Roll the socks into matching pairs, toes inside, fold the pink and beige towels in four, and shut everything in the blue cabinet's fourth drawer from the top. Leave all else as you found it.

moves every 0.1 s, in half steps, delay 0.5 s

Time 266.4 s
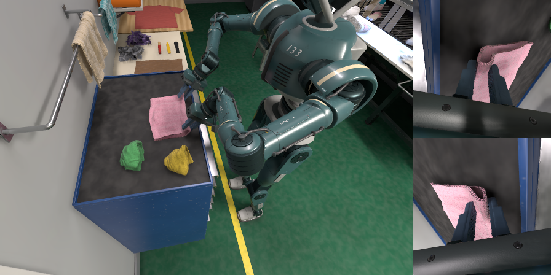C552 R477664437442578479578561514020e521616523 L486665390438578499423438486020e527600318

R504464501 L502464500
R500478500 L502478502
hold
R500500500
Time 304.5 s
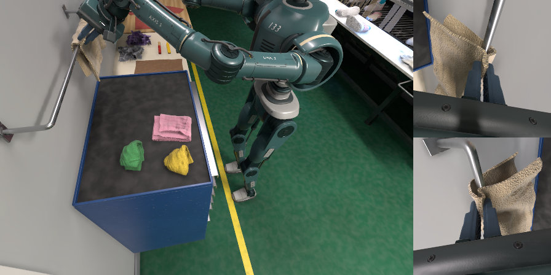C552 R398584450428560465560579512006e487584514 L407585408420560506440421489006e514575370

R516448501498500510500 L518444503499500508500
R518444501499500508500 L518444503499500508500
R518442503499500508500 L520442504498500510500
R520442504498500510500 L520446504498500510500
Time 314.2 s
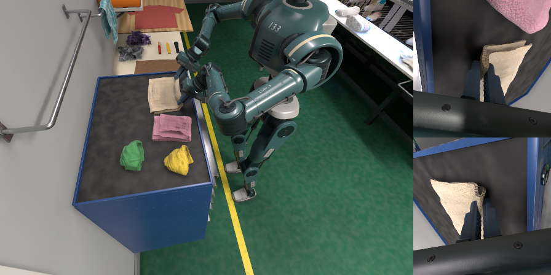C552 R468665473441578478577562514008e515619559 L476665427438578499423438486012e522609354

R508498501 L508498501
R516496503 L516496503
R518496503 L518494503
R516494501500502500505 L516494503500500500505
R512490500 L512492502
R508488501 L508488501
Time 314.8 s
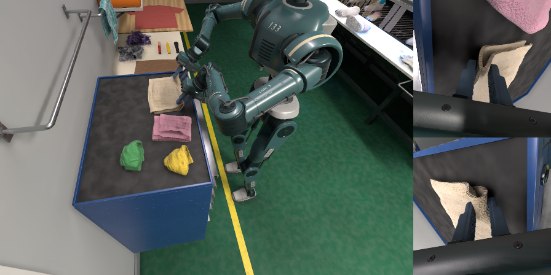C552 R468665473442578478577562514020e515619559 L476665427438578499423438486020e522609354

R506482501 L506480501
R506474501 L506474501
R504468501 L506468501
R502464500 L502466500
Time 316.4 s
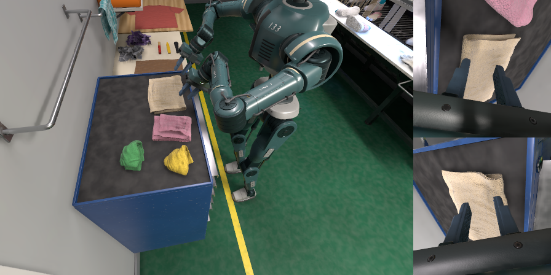C552 R471654474443579478577561520039e514615560 L481653428438578498424439479040e521605354

R467492500516474503500 L496492520516472503500
R469492500514472503500 L496494522516474503500
R471494501514472501500 L494494521516474503500
R474496499516472501500 L496496524516472501500
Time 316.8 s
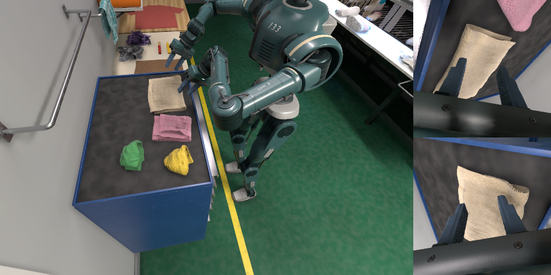C552 R461650475446581476568559543046e513610561 L481650430437578494432442456046e519607357

R478496500516472503500e486486487 L495496526516472501500
R480496500516474503500e487482491 L495498526516474503500
R484500499516474503500e488488490 L495498526516474503500
R488502498516472503500 L493500527516472503500
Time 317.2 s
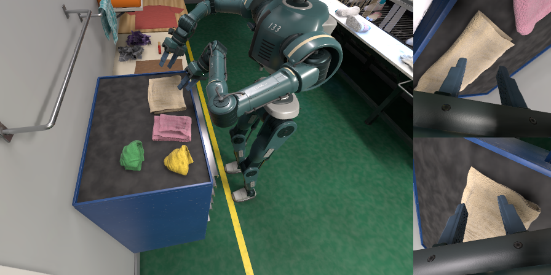C552 R454649475451583474557553563046e510608559 L480648434437577490444447436046e517611364

R490502498516472501500 L492502531516472503500
R491504496516472501500 L493504537516472503500
R491506494516474503500 L494506542516474503500
R493508497516474503500 L491508545516474503500
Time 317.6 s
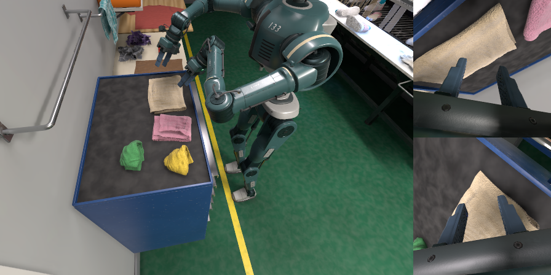C552 R449648475455586475541545579046e507605557 L479648440439578487460455420046e516614371

R493510495516472501500 L491510549516474503500
R493512495516472501500 L490514553516472501500
R495514493514474503500 L489514557516472501500
R498516491514474503500 L489516559516474503500e506504564
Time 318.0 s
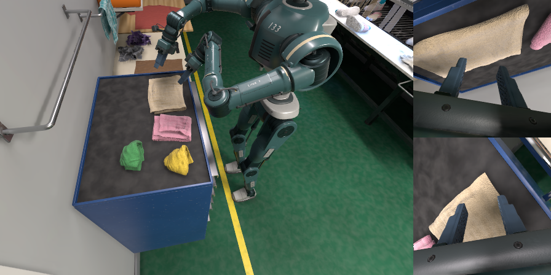C552 R447649474459588476522535591046e505603554 L477648447440579483479465409046e515618381

R498518491516472501500 L488518563518474503500e508502565
R500518490516472501500 L488520565518474503500
R502518490514476503500 L488520561516474503500
R501512494510486502500 L493510539
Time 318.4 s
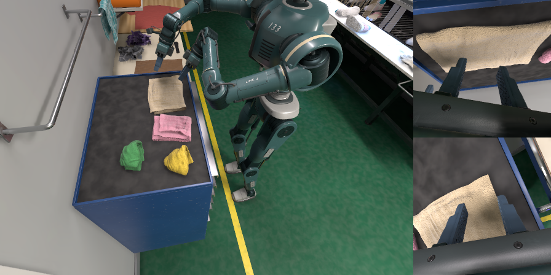C552 R446651473462590479502524597046e502603551 L475651458443580481500476403046e515622394

R500504498504494501500 L499504514504496501500
L500500500
hold
hold
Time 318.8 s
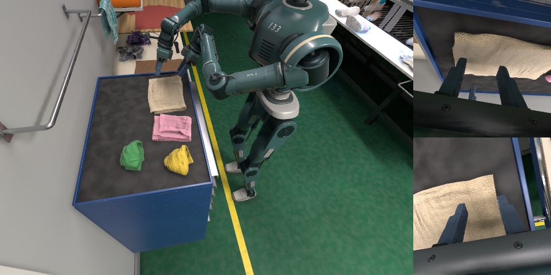C552 R445655471465592482482512598046e500603548 L472655472446581479520489403046e517623409

Le489480494
Le481462492
Le479456492
R500502500500500500503 L500500500500500500503e482460497
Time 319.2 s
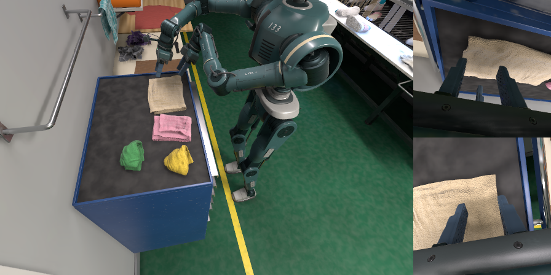C552 R446656470465592483477509597046e499603547 L472656475446582479524492403046e519623414

R498508502 L500506502e488470498
R498516502 L497516504e495486503
R498522502 L497524504e501498506
R496522501500502500500 L497524506
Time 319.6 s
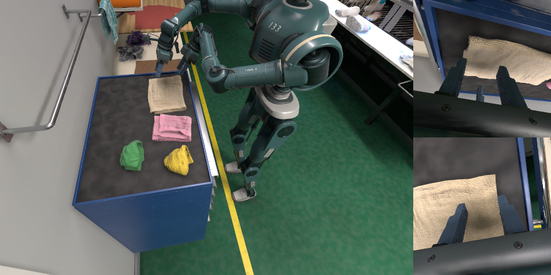C552 R446656470465592483477509597046e499603547 L472656475446582479524492403046e516619413

R496522501 L497524506
R498524500 L499522506
R498522500 L499522504
R498520502 L499522504
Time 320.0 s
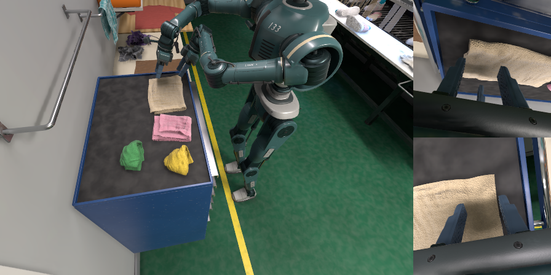C552 R445659470465592483477510597049e500604547 L472658476446581479524491403049e514613413

R498514502 L497516504
hold
L500500500
hold
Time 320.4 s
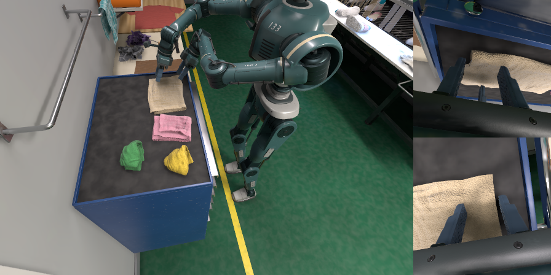C552 R445664470465592483478510597049e500606546 L471663477446582479524491403049e515614414

hold
R500502500 L498502500
R498504500 L498504500
R498506500 L498504500
R498506500 L496504499
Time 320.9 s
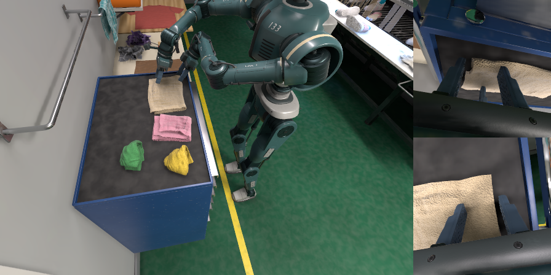C552 R444666471465592483478510597049e500607546 L471666477446582479524491403049e516616415

R498506500 L496504499
R498506500 L498504498
R498506500 L498504498
L496506497
L496506499
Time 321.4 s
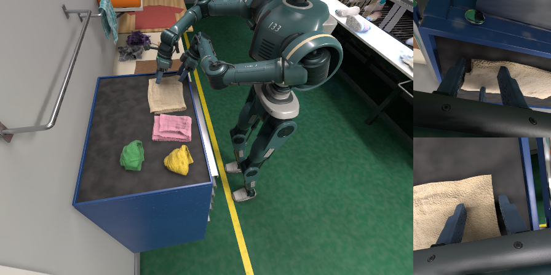C552 R444667471465592483478510597049e500608546 L471666477446582479524492403049e516616415

R498506500 L496504499
hold
hold
L498504500
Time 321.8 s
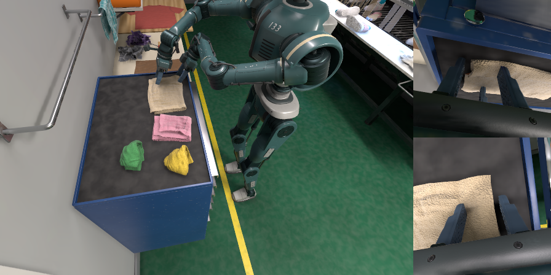C552 R444667470465592483478510597049e500608545 L470667477446582480524492403049e516616415

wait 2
R498506498500500498494 L496506497500500500494
R499508496500500498489 L497506495500500500489
R499508494 L500506492
R501506496500500500490 L500504492498498500490
R501506496498500500500 L499506494
R500508498498500500496 L501506496498500498497
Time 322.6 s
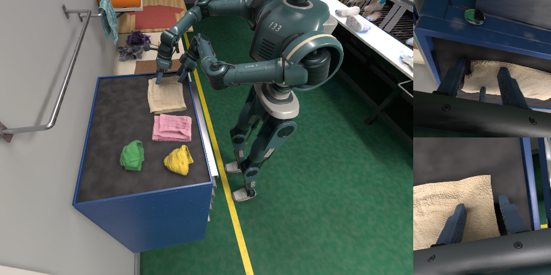C552 R444667470465592483478510597049e500608545 L470668477446581479524491403049e516616415

R501508496 L501506496498500498500
R501508496498500498494 L501506494498498500494
R501506494498498498500 L501504494
R501508496498498498495 L499506496498498498496
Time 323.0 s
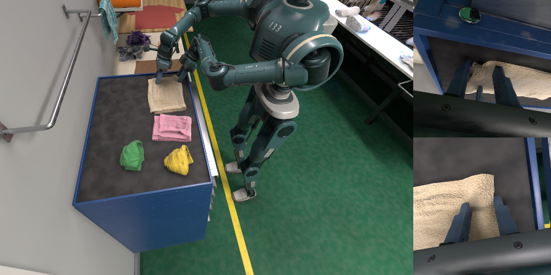C552 R444667469466592482478511597030e499608544 L470668476446581478525491404030e516617414

R501508494496498499500 L499506494496496497500
R501508494496498499493 L501506494496496497494
R501508494496498497500 L501506492496496497500
R501508496496498497494 L501506494496498497493
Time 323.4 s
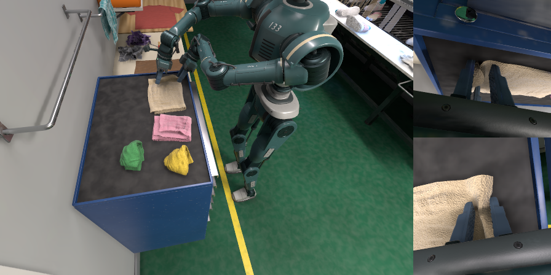C552 R444667468466592480478513597022e500609545 L470668475446581476525489404021e516617414

R501508494494498499494 L501504494496496499493
R501508496496498499500 L501506494496496499495
L501506494496498497495
R500508498498500498500 L501506496498500498495
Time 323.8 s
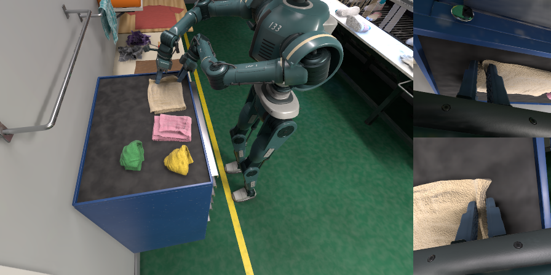C552 R444667467466591477476515596012e500609545 L470668474447580473527487405014e516616415

hold
hold
hold
R501496496504500501500 L501494496502500498500
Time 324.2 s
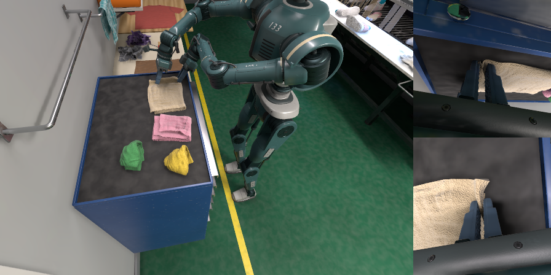C552 R444667466467591473475519595007e500609545 L470667473448580470529484406010e516616416

R501486492506502501500 L501484492504502499500
R500478490508502501500 L500476490504502499500
R502474490508502501490 L502474490506502501500
R502476488506502501500 L502476490506504501500
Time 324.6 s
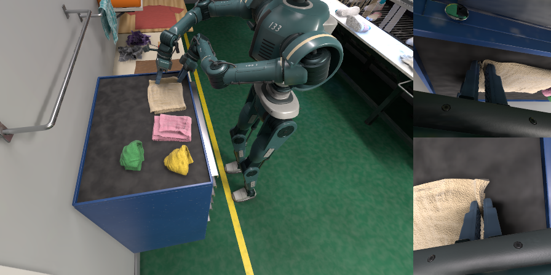C552 R444667466468591472475520595007e500609546 L470667472448580469529483406010e516616416

R502478488506502501500 L502478488504504501500
R503478486508502501500 L503478486506504499500
R503480484508502501500 L503480486506504499500
R503482484508504501500 L503482486506504501500
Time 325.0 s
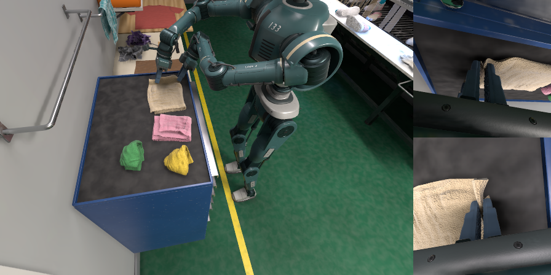C552 R445664464467592477476515596006e499608544 L471664471448581473528486405008e515615413

R503482484508504501500 L503482484506504501500
R503482482510504502500 L503482482508504501500e493492464
R504482480510504502500 L504482480508506501500
R504484478508502501500 L504482478506506501500
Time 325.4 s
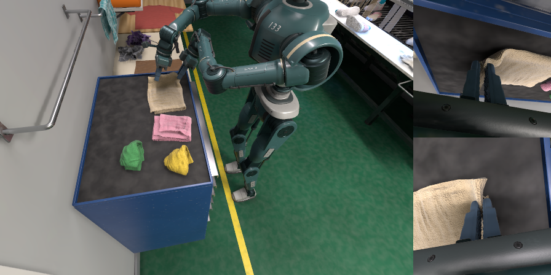C552 R445659462466592481477511597005e497606540 L471659469447582477525490404008e513614407

R504486480508502501500 L504486480506504501500
R502492488 L502492488
hold
hold
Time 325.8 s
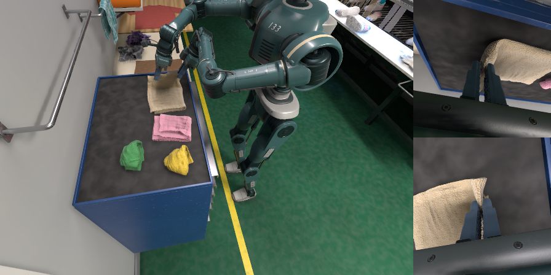C552 R446655458464593489480504598005e494604535 L472655465445582484522496402008e512613400

hold
R502494490504502499500 L502496490504502501500
R504488480510504500500 L504490480508506501500
R505488474512506502500 L505490474510508502500
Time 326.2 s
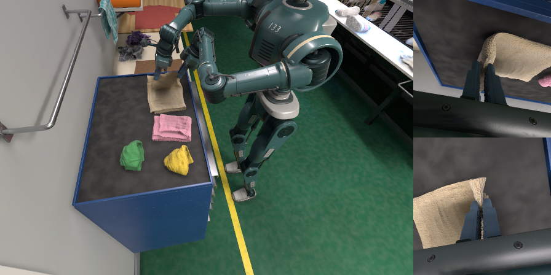C552 R447652455463593493481500598005e491602530 L472652461444582489519500402008e512613393

R503490476509506504500 L506490477509506504500
R502490478510504502500 L506492479507506503500
R504492478510504502500 L504494478508508501500
R504496476510504502500 L504496478510508502500
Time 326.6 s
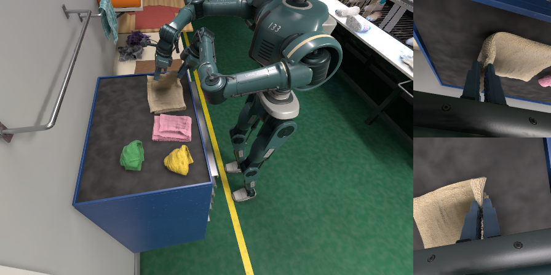C552 R447651453463593495482498598005e491602529 L473651460444582491518501402007e512613391

R503498476510504502500 L504498478510506502500
R504498476510504502500 L504500478508506501500
R504500478510504502500 L504500476508506501500e514500458
R504504478510504502500 L504502476510506502500e516500456
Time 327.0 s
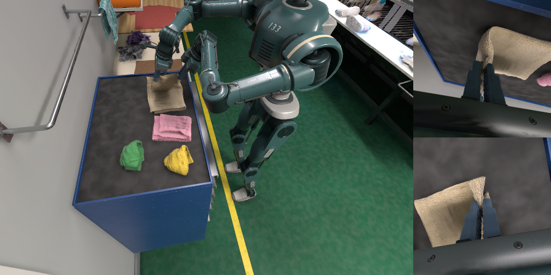C552 R448649448462592504486490598005e489600520 L474649455442581499513508401007e513614382

R504508478510504502500 L506506477510506502500
R503510476510504502500 L506510479508508501500
R503510476512504502500 L504510478508508501500
R504510478512504502500 L504510478510506502500
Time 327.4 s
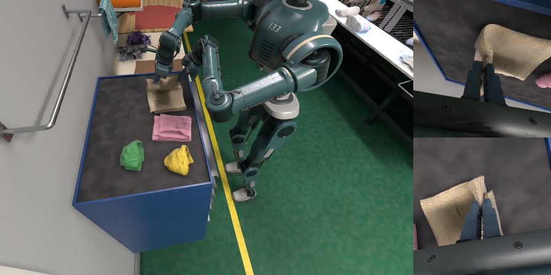C552 R449648443461591511489483598005e487599512 L475649450441581507508515401007e516615373

R504512478510504502500 L504510478510506502500
R504514478510504502500 L504512478510506502500
R504514478510504502500 L504512480508506501500
R504512478508504501500 L504512478508506501500
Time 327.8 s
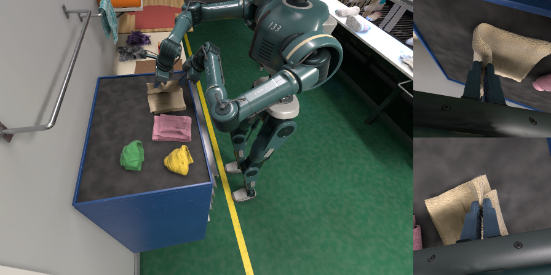C552 R450650438460590519492476597005e487598503 L476650445441579516503521402007e519616363

R504512480508502501500 L506512479508506501500
R504514480508502501500 L506514481506504501500
R504514480508502501500 L504514480506504501500
R504514480506502503500 L504514480506504501500
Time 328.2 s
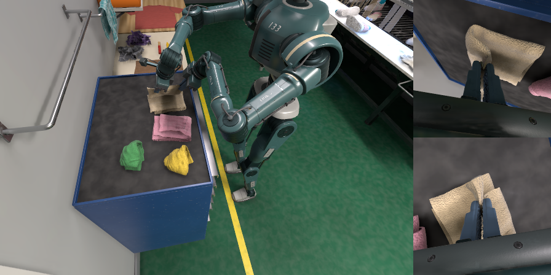C552 R451653433460587527495468595005e488599493 L477653440441577523498528404007e525619355

R504516480506504503500 L504514480506504501500
R504518480508504501500 L504516480506504501500e526498472
R503516482508502501500 L503518482506504501500
R502510488 L502510488504504501500
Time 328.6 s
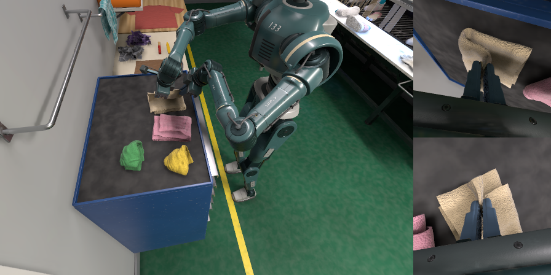C552 R452655429460585533498463593005e491600485 L478656435441575529495532405007e531620348

L503502496502502500500
hold
L500500502
hold
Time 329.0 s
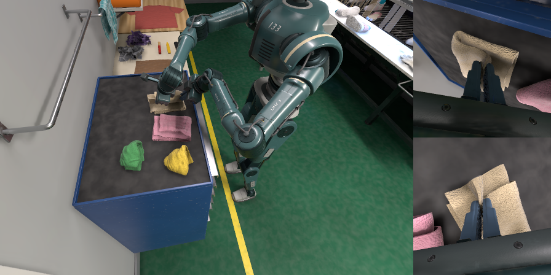C552 R452659424459583538500458591005e494602477 L478659431441573534492536407007e537621343

R498502498 L500502502
R501506496 L499504504502502500500
R501508496502502500500 L499504506
R501506496 L499504506
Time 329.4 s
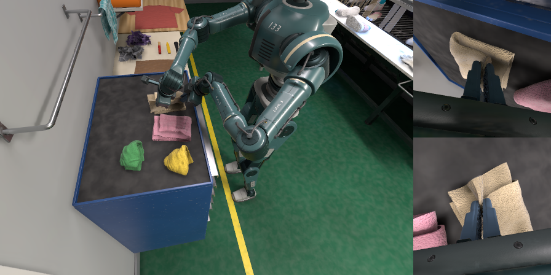C552 R453660423459583539500458591005e495603474 L479660430441573535491537408007e539621341

R501506494 L499504506
R501508496502500500500 L501504506502502498500
R501508496 L501504506
R499506494 L499504506
R499504496
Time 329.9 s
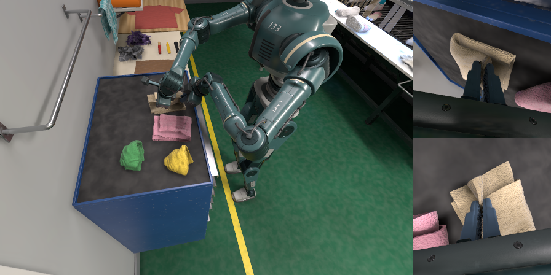C552 R453661423459582539501458591005e496603473 L478661431441573536490538408007e539621341

hold
hold
hold
R498500500500500500517 L502500502502500500515
